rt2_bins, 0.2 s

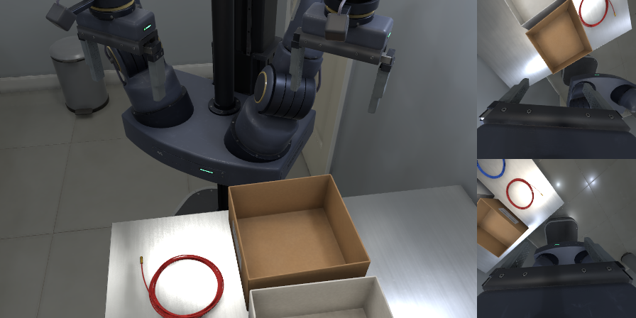R 374 46 305, 0 0 -100, 0 -100 0, 110. L 272 353 320, 0 0 -100, 0 -100 0, 110. Camera 825 471 698, -65 -32 -69, -45 89 1

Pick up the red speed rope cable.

0 128 129 128 128 128 128 0 128 128 128 128 128 128 93
